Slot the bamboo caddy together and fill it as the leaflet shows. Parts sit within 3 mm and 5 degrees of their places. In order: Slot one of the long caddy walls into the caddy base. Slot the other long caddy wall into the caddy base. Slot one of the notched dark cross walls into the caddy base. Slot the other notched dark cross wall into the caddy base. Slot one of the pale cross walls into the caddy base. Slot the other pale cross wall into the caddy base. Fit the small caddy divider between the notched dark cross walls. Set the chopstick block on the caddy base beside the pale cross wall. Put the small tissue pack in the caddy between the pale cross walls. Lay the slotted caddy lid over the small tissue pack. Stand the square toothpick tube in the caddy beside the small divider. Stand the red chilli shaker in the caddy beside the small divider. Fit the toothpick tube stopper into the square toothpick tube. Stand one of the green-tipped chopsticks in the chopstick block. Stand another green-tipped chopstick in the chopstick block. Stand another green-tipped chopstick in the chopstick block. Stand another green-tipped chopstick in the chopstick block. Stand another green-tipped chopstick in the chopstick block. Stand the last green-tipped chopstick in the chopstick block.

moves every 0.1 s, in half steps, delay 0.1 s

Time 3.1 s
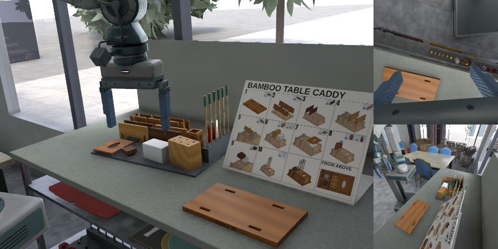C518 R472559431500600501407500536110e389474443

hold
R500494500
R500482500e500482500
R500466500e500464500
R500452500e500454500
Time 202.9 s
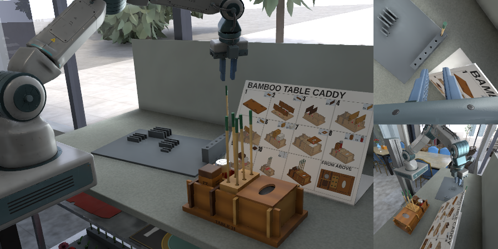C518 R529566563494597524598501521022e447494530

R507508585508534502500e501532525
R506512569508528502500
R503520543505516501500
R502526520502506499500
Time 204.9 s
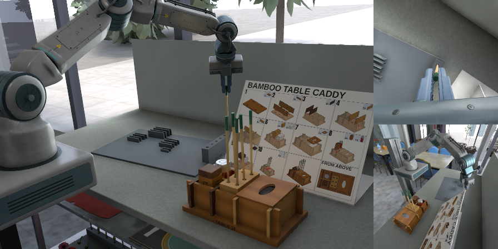C518 R529582584500595532600501495006e447504539

hold
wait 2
R500482500
R500462500
R499448498
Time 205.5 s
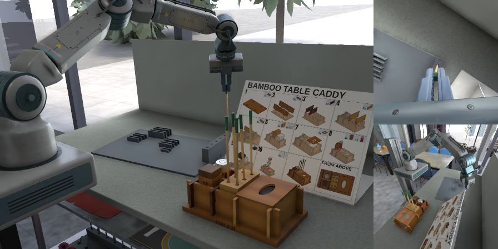C518 R529579584500595532600501495006e447504538

R498446497
R496444493500498500500
R490446480500496500500e485472490
R478458448500488500500
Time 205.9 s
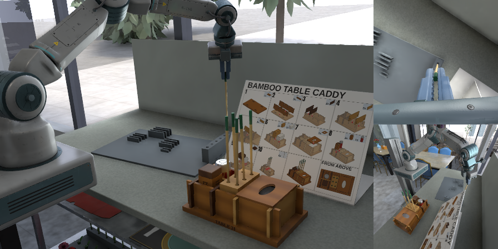C518 R528568583500595532600501496006e446499536

R465476418500478500500
R462484399500472500500
R468488393498472501500
R477488392498472501500
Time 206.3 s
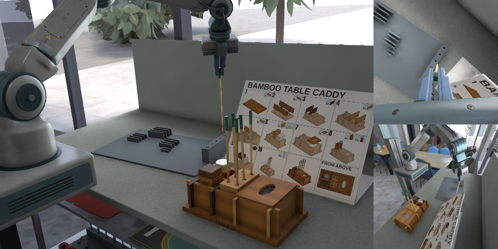C518 R522562565496595532599500511006e440488530

R485488390498470501500e500468458
R494486389498470501500e508476460
R501486390500472500500e517482459
R511486391500474500500
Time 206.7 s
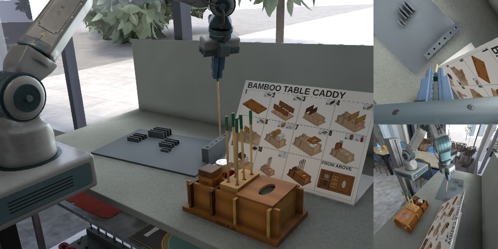C518 R519559542490595530595500532006e440480521

R514488388500474500500
R518486391500472500500
R518486391498472501500
R518488391498472501500
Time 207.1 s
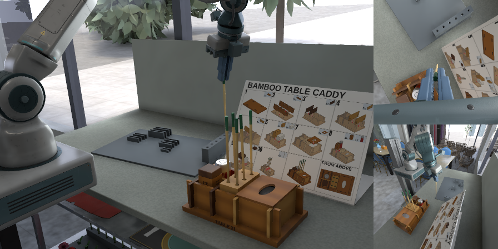C518 R522556518485595528586499550006e446478511

R517488392500472500500
R517486392500474500500
R517486392500474500500
R517490401500474500500
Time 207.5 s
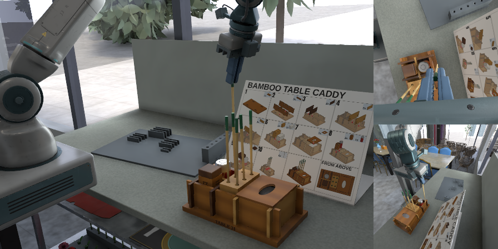C518 R526553495479595524575499567006e453479502

R515496416500478500500
R507512446500486500500
R503524475e513514499
R500520493
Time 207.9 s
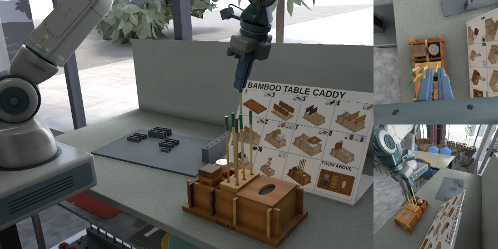C518 R529554480476595522565498576006e460482493

hold
hold
hold
hold
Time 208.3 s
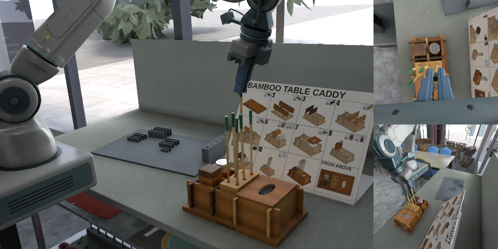C518 R529556479476595522565499576006e461483494

hold
R501510502498500501507
R502520503
R500526504
R498526501
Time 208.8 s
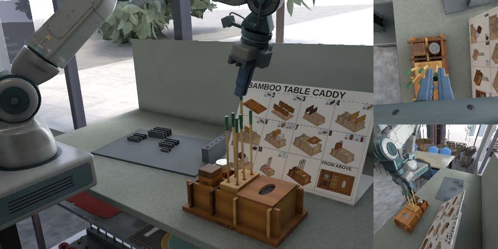C518 R529559480476595521565500576006e461484495

R499536498
R500548500
R500548500
R499540498
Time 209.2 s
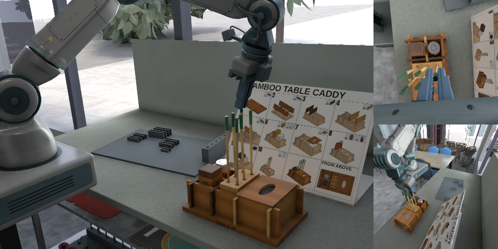C518 R529567480476595521565500576006e463486495

R499522498
hold
hold
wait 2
R500506500500498500509
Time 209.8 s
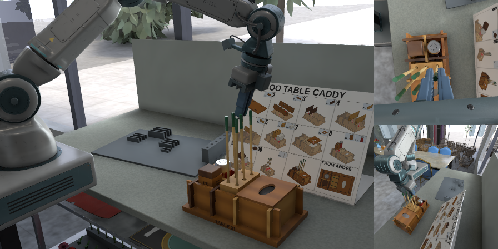C518 R529571480476595521565500576006e464488496

R500512500
hold
R500504500500500500509
R500500500
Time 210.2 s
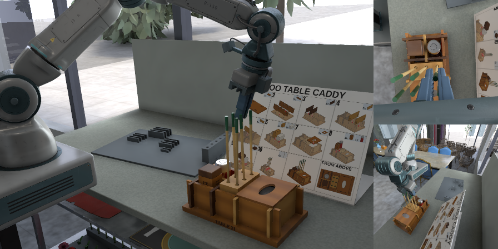C518 R529573480476595521564500577007e465489496

R500500500500500500512
hold
R500500500
hold
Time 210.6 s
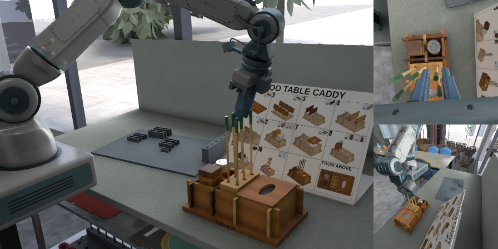C518 R529573480476595521564500577019e465489496

hold
R500480500
R500460500
R499444498
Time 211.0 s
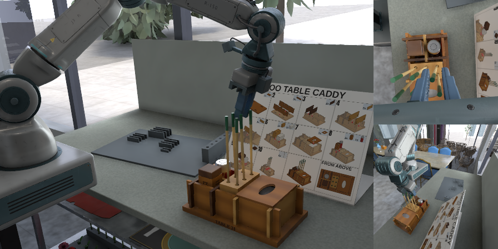C518 R529572480476595521564500577019e464488496

R495436496501500502517
R477434481
R456434466500502500523
R439436453
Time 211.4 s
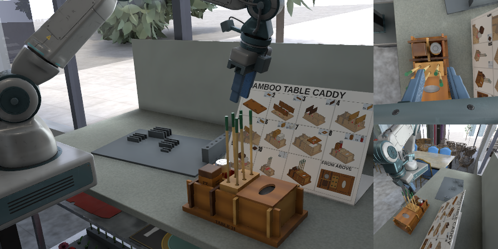C518 R527559478475595521564500577036e460483494

R434438449500500500516e449452484
R440446450e453460484
R445454456501500502507e459466483
R459466466
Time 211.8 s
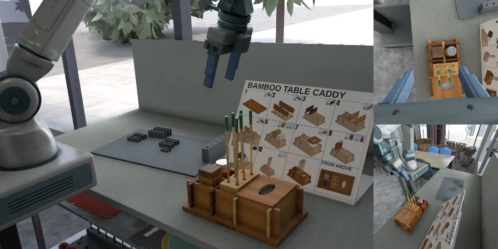C518 R514546468476595521565499576072e449473490

R472476477
R487488489
hold
hold
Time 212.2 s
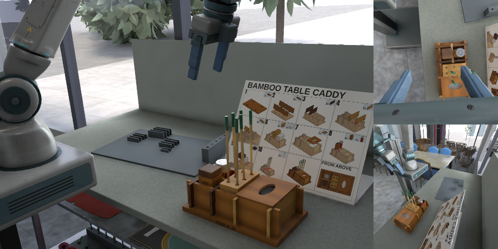C518 R508540462476595522565499576079e444468488

hold
hold
R504506500496504498495
R512514500493510497484
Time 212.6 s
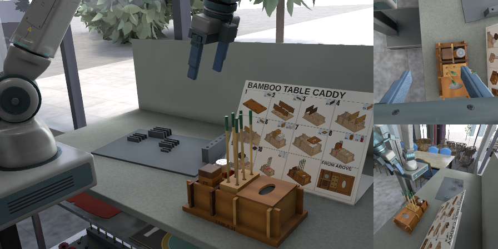C518 R508540462476595521565500576079e444469488

R520520502491516494500
R524526502489520493471
R528530500486524492500
R531532500485526490460
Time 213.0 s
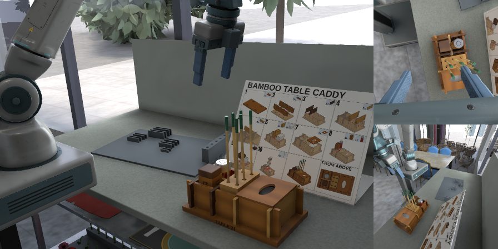C518 R512545463482597517574502567065e445469490

R534534503484528489485
R533534501482530490483
R533534501482528490500
R532532499484528489491
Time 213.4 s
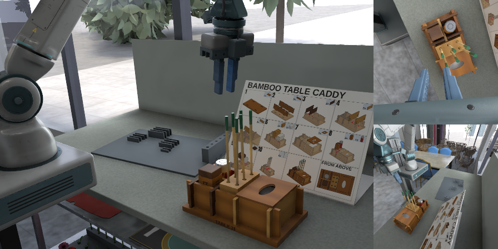C518 R519553463492599508587504549022e447472495

R526530501485524490500
R519530500489518493500
R512532500493510497500
R504530500
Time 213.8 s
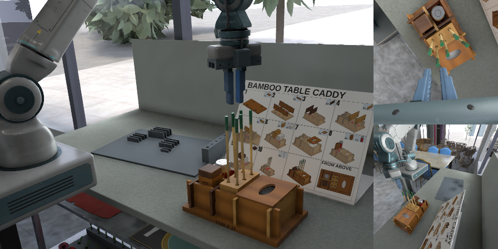C518 R524559463498600499594502535013e449476501

R502520499
hold
R500500500
hold
R500502500
R501514502500502500500
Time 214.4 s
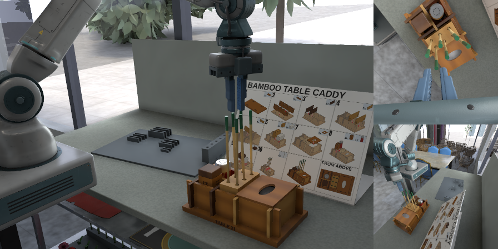C518 R525563463498600499594503534013e451477501

R501528502
R501536502
R500536500
R499532498e511512507
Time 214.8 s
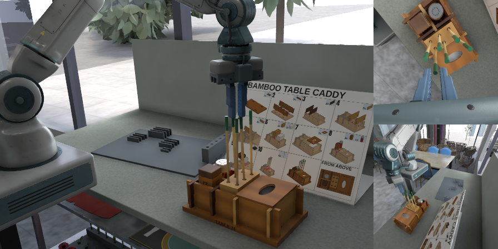C518 R525568463498600499594503534013e453479502

R499528498e510510508
R500518500e505506504
Re501502502
hold
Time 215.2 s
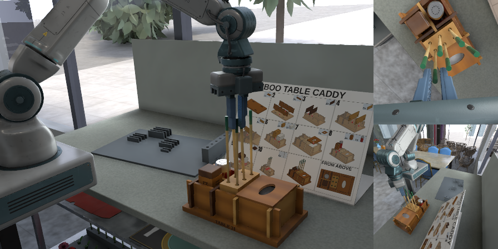C518 R525574463498600499594503534013e455481503

R500498500502500499486
hold
hold
hold
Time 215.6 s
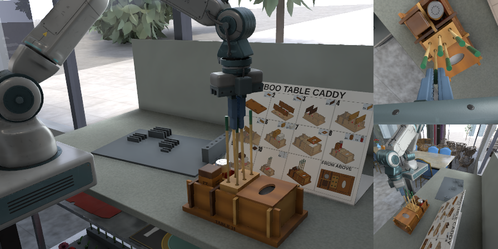C518 R525574463498600499594502534006e455481503

hold
hold
R497496499501500497507
R496492498
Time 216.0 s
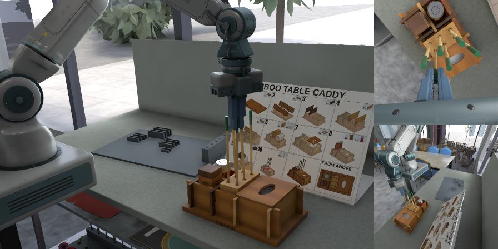C518 R525574463498600499594502534006e455481503

R495492496503500498500
R494494494503500498500
hold
hold
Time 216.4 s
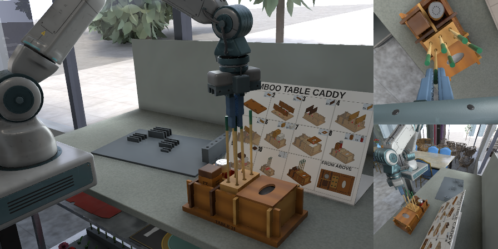C518 R524572462500600501594500533006e453479502

hold
hold
R501506497500500500509
R502512499
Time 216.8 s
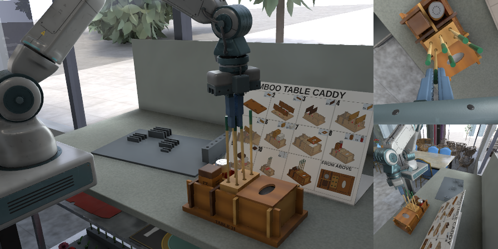C518 R524572462500600501594500534006e453479502

R500510500502500499509
R500504500502500499509
R498500501500500500509
R500500500500500500512
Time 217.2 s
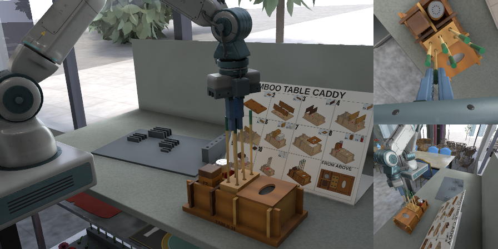C518 R524574462500600502594499534007e454479501

hold
hold
R500500500
hold
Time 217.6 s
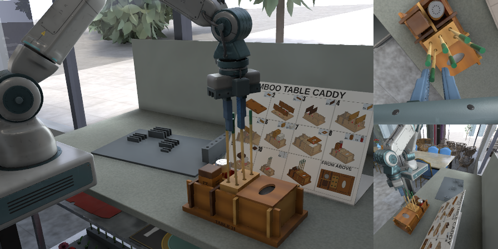C518 R524574462500600502594499534019e454479501

hold
hold
R500480500
R498456501
R498438504
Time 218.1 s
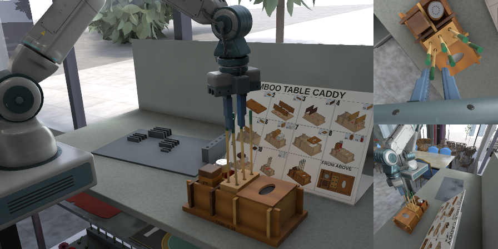C518 R524571462500600502594499534019e453479501

R495434508500504500497
R489452513498516501500
R485474518496528500500
R483492522494534501500
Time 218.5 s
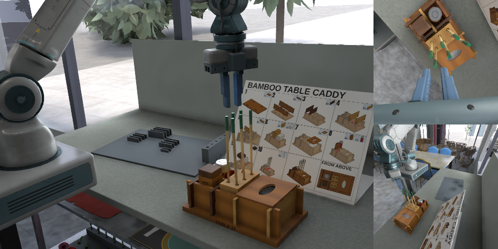C518 R522560464500600501597500526016e448475501

R486500520494532501500
R489514513497520502500
R494526506500508500497
R497522502500502500497
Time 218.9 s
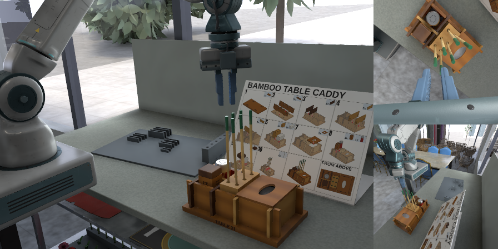C518 R519561468499600497600501508016e445475506

hold
hold
hold
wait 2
R501516502501498502500e509510506
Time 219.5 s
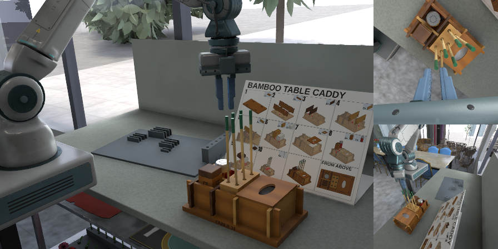C518 R519563468499600497600501507013e446475507

R503530501
R503538501
R499536498
R499532498
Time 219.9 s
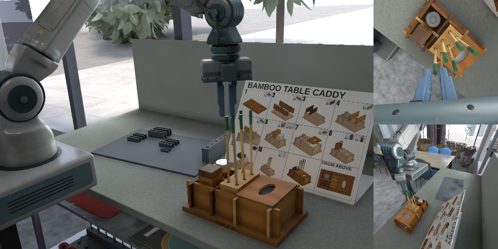C518 R520568468498600498600502508013e448478508

R500528500
R500518500
hold
hold
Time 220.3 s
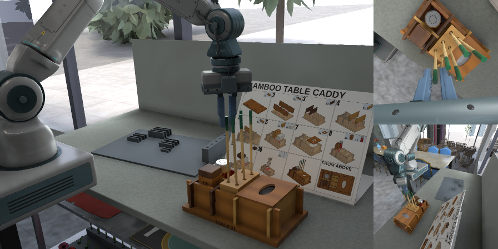C518 R520574468498600498600502508013e450480508

R500500500500498500487
hold
hold
hold
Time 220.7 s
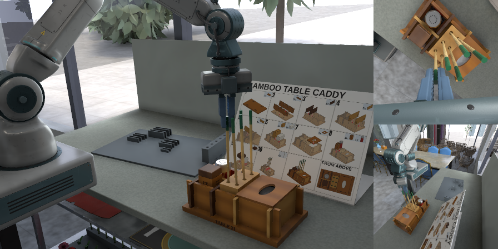C518 R520574468499600498600502509006e450480508

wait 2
R499496498502502499507
R498492497503502498500
R496490493504502500500
R496494493504502500500
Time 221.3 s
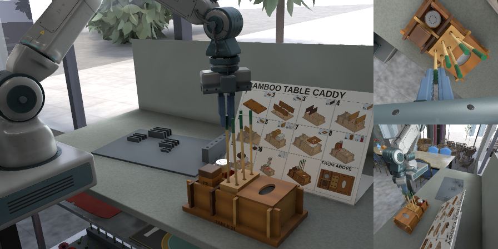C518 R519573467499600499600501508006e450479507

R497498495503500498500
hold
R500500500500500500500
hold
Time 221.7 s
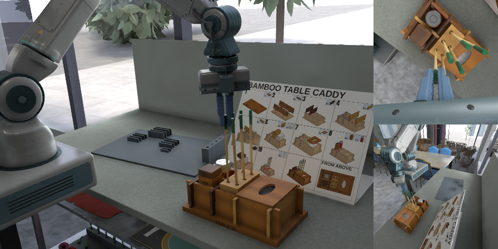C518 R519573466500600501600500508007e449477506

R500500500500500500509
R500504500
R500510500500500500509
R500510500500500500509
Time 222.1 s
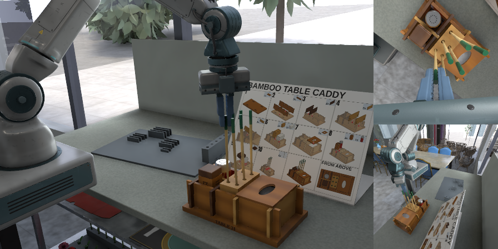C518 R519573466500600501600500508007e449478506

hold
R500502500500500500509
R500502500500500500512
hold
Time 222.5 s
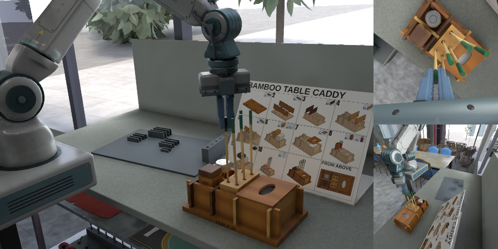C518 R519574466500600501600500508018e450478506

hold
hold
R500502500500500500481
hold
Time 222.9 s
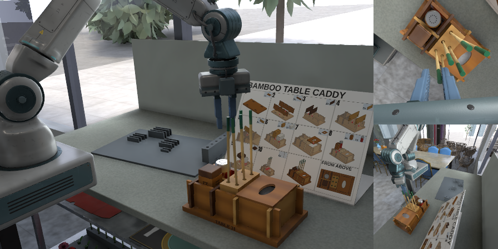C518 R519574466500600501600499508019e450478506

hold
hold
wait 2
R500496500500500500507
R502490499
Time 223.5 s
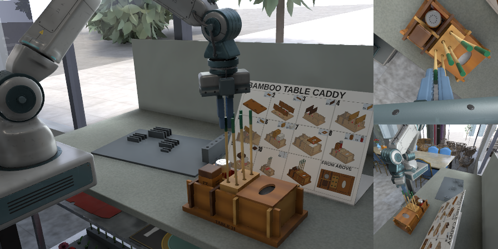C518 R519574466500600501600500508006e450478506

hold
R500496500
hold
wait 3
R500504500500498500509
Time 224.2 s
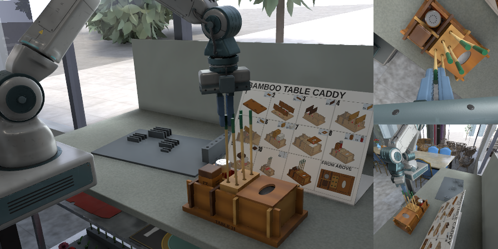C518 R519573466500600501600500508007e449478506

R500508500
R500508500500500500509
R500504500500500500509
hold
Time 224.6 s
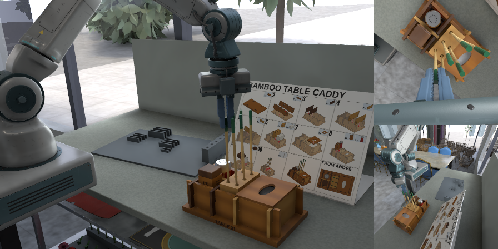C518 R519574466500600501600500508007e450478506

R500500500500500500512
hold
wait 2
R497500499
R493500500
